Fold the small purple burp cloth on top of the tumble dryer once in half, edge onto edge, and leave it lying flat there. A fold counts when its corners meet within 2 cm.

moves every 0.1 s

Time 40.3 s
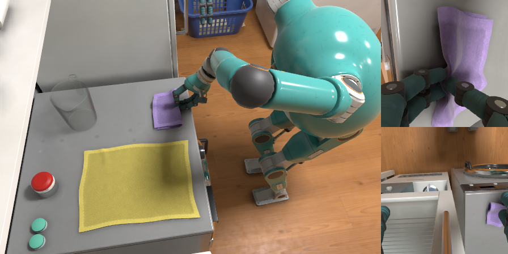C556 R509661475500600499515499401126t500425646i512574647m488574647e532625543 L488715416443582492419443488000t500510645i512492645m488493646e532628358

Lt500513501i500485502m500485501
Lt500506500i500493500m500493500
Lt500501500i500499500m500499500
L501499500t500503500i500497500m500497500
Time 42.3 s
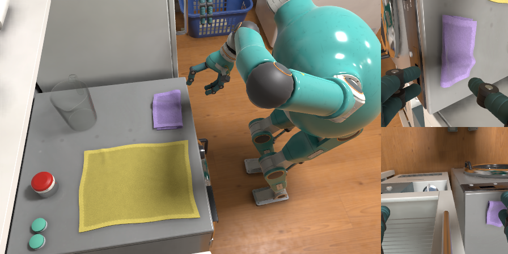C556 R509661475500600499515499401126t500425646i512574647m488574647e532625543 L505694418444583493417444496059t500538646i512463647m488463647e539621352

L488501500494515497500
L486501500493517497500
L486501500493517497500
L487502499493517496500e500504495
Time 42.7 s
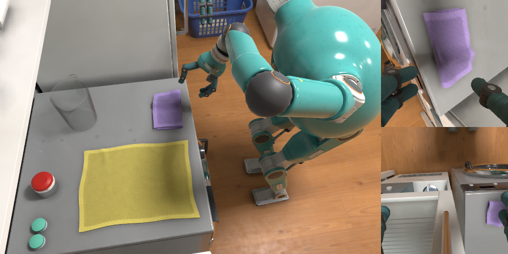C556 R509661475500600499515499401126t500425646i512574647m488574647e532625543 L499695418448585498417449522063t500541645i512461647m488461647e539624348

L487502499493517496500e500503495
L487503500493517497500e499504496
L487504500493517497500
L486503500493517496500
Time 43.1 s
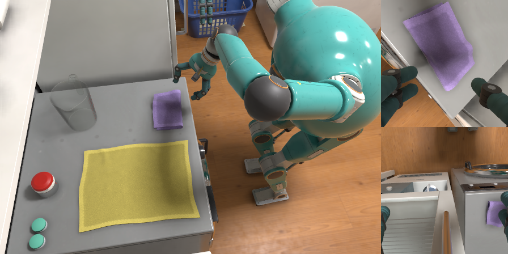C556 R509661475500600500515499401126t500425646i512574647m488574647e532625543 L493696418452588501423458548063t500541645i512461647m488460647e538626347

L486503500493517496500
L487504500493517497500
L487505500493517497500
L487505500493517496500
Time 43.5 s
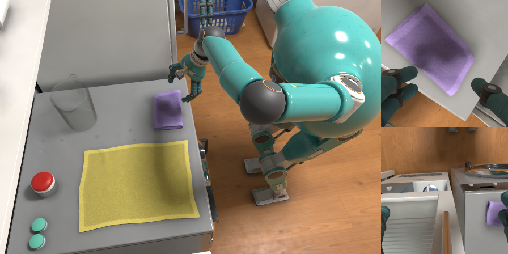C556 R509661475500600499515499401126t500425646i512574647m488574647e532625543 L487698418458591503436468570063t500541645i512461647m488460647e536629347

L486506500493517496500
L487506500494516497500e495504505
L487507500493517497500
L487507500493517497500
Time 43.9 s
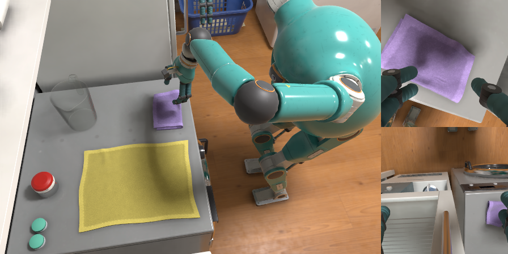C556 R509660475500600499515499401126t500425646i512574647m488574647e532624543 L482701417464593503454480587063t500541645i512461647m488460647e534631349

L486507500493517497500
L486507500493517497500
L487508500493517496500
L487508500493517496500
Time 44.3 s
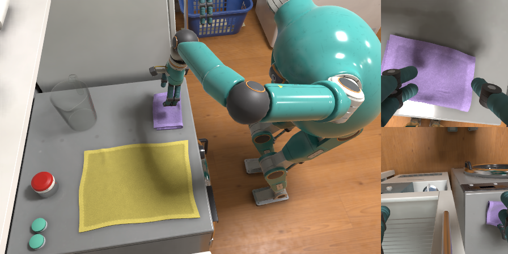C556 R509661475500600500515500401126t500425646i512574647m488574647e532624543 L476704417470595501477491597063t500541645i512461647m488460647e530635352

L486509500493517497500
L486509500493516497500
L487510500493516497500
L489508501495514497500
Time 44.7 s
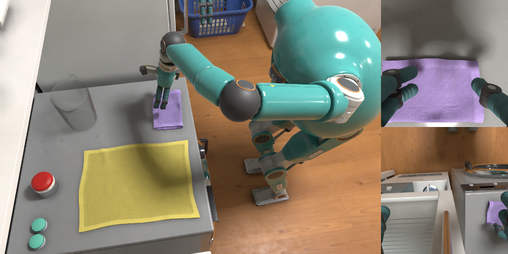C556 R509661475500600499515499401126t500425646i512574647m488574647e532624543 L470708417475597498500502600063t500541645i512461647m488460647e527640357

L492506500496510498500
L496504500
L499501500499502500500
hold
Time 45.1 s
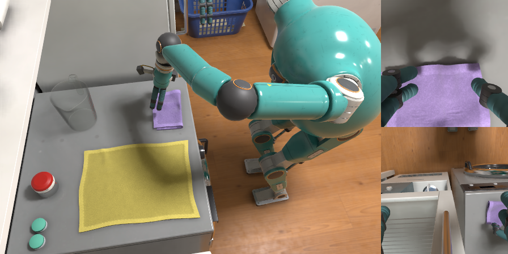C556 R509661475500600499515499401126t500425646i512574647m488574647e532624543 L469709417476597497508505600063t500541645i512461647m488460647e525642359

hold
L500501500
L500504500
L500508499
L500513500
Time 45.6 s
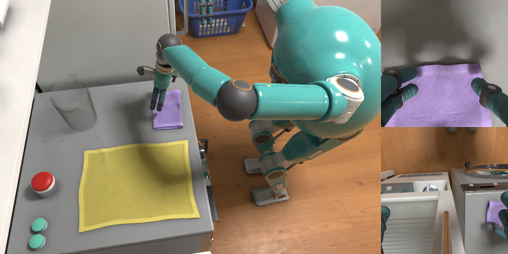C556 R509661475500600499515499401126t500425646i512574647m488574647e532624543 L469711417476597497507505600063t500541645i512461647m488460647e525642359

L500515500500500501500
L501514500
L501510500
L500505500501500500500
